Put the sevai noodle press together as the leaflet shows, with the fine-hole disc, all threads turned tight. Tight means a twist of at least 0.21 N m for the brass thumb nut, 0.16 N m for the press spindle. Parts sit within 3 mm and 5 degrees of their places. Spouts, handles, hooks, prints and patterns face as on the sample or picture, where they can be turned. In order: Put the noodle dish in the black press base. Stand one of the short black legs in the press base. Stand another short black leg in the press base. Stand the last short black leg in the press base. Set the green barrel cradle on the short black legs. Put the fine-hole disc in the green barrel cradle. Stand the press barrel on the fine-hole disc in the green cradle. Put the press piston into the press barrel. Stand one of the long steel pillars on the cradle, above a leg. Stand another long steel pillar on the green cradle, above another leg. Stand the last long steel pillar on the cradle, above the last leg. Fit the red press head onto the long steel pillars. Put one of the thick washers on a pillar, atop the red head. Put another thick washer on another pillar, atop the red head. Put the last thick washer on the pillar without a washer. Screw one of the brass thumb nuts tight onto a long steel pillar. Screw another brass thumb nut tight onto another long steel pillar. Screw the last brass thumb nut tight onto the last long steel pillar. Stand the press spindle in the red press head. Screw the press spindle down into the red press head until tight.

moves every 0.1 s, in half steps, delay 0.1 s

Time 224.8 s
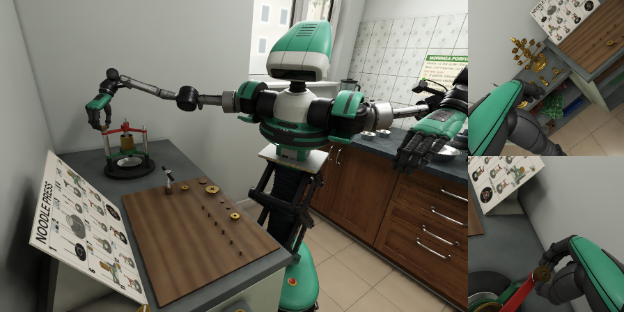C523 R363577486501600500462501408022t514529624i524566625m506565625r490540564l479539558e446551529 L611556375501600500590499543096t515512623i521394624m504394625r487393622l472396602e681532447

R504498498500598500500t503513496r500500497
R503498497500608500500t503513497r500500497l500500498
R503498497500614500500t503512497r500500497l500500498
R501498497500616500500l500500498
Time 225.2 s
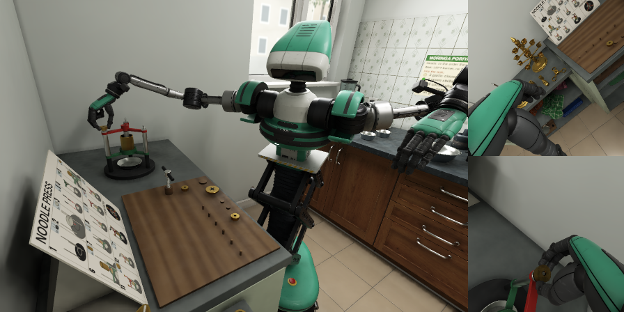C523 R363577486500600501410501456021t514530624i524566625m507565624r490540560l479540554e450552544 L612555375501600500590499543096t515512623i521394624m504394625r487393622l472396602e681532447

R500500496498618501500i499493499m499495499r500501498l500501498
R498498496500618500500t504511497l500501498e483514414
R498498496500618500500i499494499m500496499r500501499
R498498496502610499500t503508498i499496499m500498499
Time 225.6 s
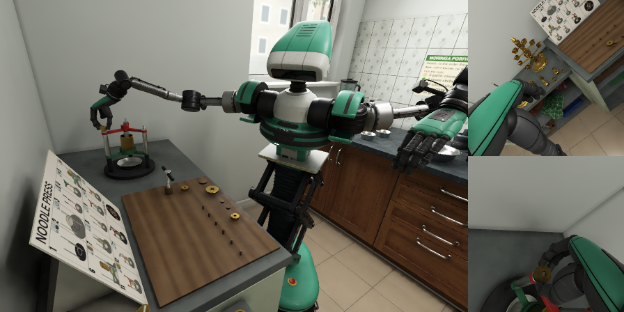C523 R364577486500600500406500533021t514529624i524566625m506564625r490541558l478541552e447555529 L612556375501600500590499543096t515512623i521394624m504394625r487393622l472396602e681532447

R501498497502570499500t501503500i500499500m500499500l500500501
R501498497502520499500t500501500i500501500m500501500r500500501
R500500500502462499500t501499500i500502500m500501500
R501500502502418499500t501499500i500502500m500502500e506502589
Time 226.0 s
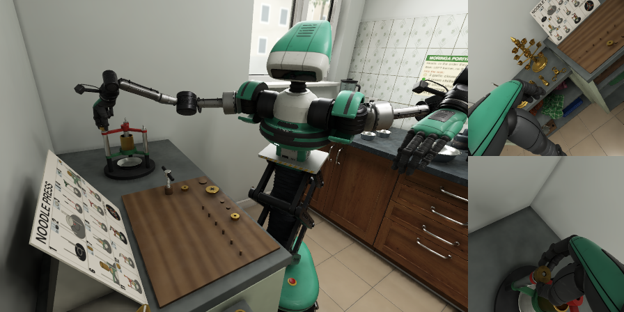C523 R364577485500600501426499567023t512528624i524566626m506566625r491541558l478541552e446554520 L612556375501600500590499543096t515512623i521394624m504394625r487393622l472396602e681532447

R501500502500392500500t501498500i500503500m500502500
R501500502499386498500t500497500m500503500
R501498502499384498500m500502500
R501498502500384500500l500499501
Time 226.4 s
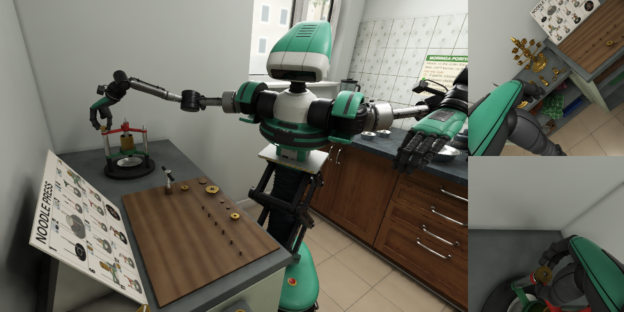C523 R363577485501600502400501499030t513525624i524570626m506569625r491541558l478541553e449553541 L612555375501600500590499543096t515512623i521394624m504394625r487393622l472396602e681532447

R499496503498384501500t501499500r500500503l500500502
R497498503497386499500t502503500i499496500m500498500r500499508l501499507
R496498502497396499500t502505500i499494500m500495500
R496500502497408499500t501505500
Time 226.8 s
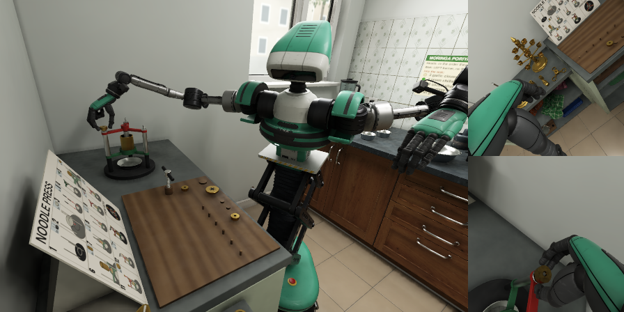C523 R363577486501600502430502429028t515525624i524568626m506569625r491540564l479539557e448553539 L612556375501600500590499543096t515512623i521394624m504394625r487393622l472396602e681532447

R500500500498426501500t500503499i500498499m500499499r499501501l500500501
R504500498500456500500t500508498i499495498m500499499r499501498l500500498
R502500499501496502500t501511497i499493498m500498499r500500497
R501498502503540501500t501513496i499492498m500496498r500500497l501500497
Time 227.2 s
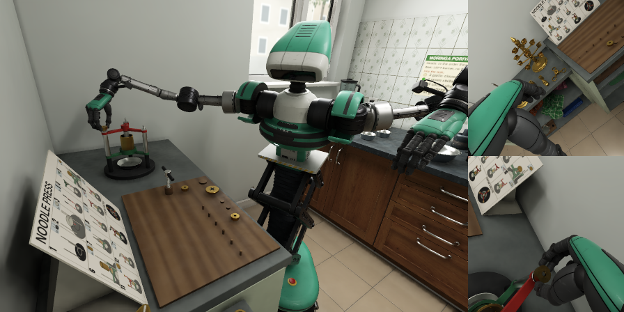C523 R363577486501600501465501406023t515528624i523567625m506566625r490540565l479539559e446551529 L611556375501600500590499543096t515512623i521394624m504394625r487393622l472396602e681532447

R501498502500572500500t502515496i499492498m500495498r500500497e518514588
R502498499500594500500r500500497l501501498
R504498498500606500500t503515496i499490497m500494498r500500497l500500498
R503500497500612500500t503514496r500500497l500500498
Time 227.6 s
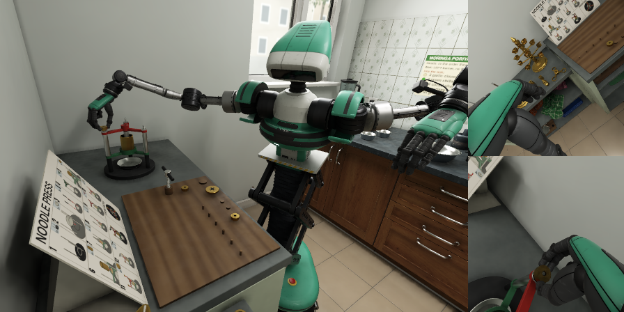C523 R363577486501600502424501435021t514530624i524566625m506565624r490540561l479540556e450552543 L612555375501600500590499543096t515512623i521394624m504394625r487393622l472396602e681532447

R501500497498616501500t504513497m500495499l500500498
R501500497498616501500t505512497i498491498r500501497l500501498
R499498498500618500500i498492498l500501498
R498500496500618500500t504511497m500496499l500501498
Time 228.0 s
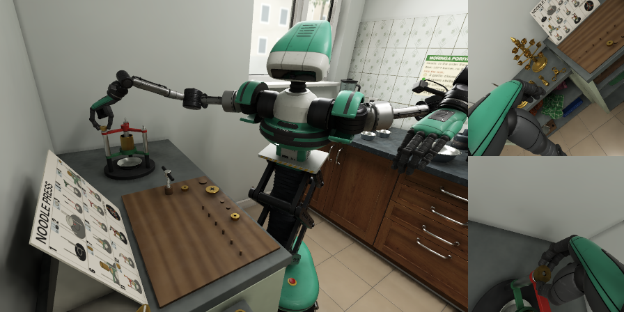C523 R363577486500600500400500508021t514529624i524566625m506565624r490541558l479540553e448554536 L612556375501600500590499543096t515512623i521394624m504394625r487393622l472396602e681532447

R498500496502616499500t503510497i499493498m500498499r500501499
R501498497502584499500t502505499i500497500m500499500
R501498497502538499500t501501500i500501500m500501500r500500501l500500501
R500500500500478500500t501499500i500502500m500501500r500499501e501500528
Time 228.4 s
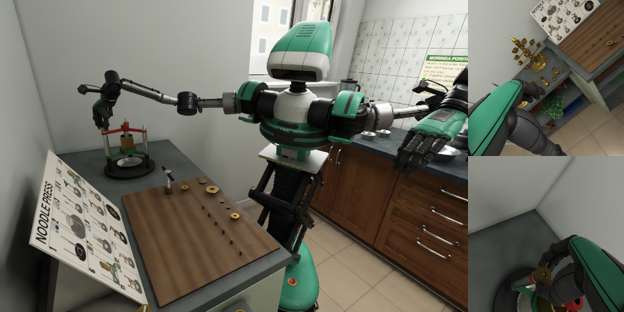C523 R364577486500600501426499567023t513528624i524566626m506565625r490542557l478541551e446555519 L612556375501600500590499543096t515512623i521394624m504394625r487393622l472396602e681532447

R500500500499428498500t501499500i500502500m500502500
R502500504501398497500t501498500i500503500m500502500
R501500502501386497500t500498500i500503500m500503500
R503498501500384500500m500502500
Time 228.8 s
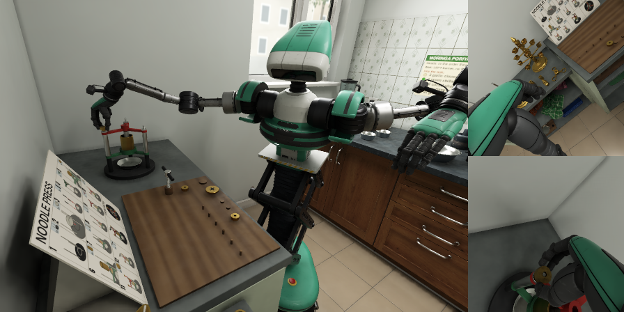C523 R363577485500600501406500534027t514526624i524568626m506567625r490541558l478541552e447555531 L612556375501600500590499543096t515512623i521394624m504394625r487393622l472396602e681532447

R500498500497382499500m500501500
R501498502497384499500t500499500r500500503l501498503
R499498503497384499500t501501500i499498500r500500508l501498507e498494494
R496496502498392501500t501505500i499494500m501496500
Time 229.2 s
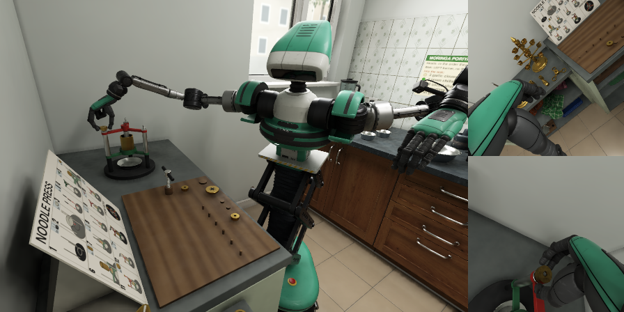C523 R364577486501600502414502449030t514525624i524570626m506569625r490540560l479540554e450553543 L612556375501600500590499543096t515512623i521394624m504394625r487393622l472396602e681532447

R496496502498404501500t501504500
R497500499498418501500t500503500i500499499m500496500
R502500499498446501500t500503499i500497499m500500499
R504500498500478500500t501510497i499493498m500498498r500500497l500500498
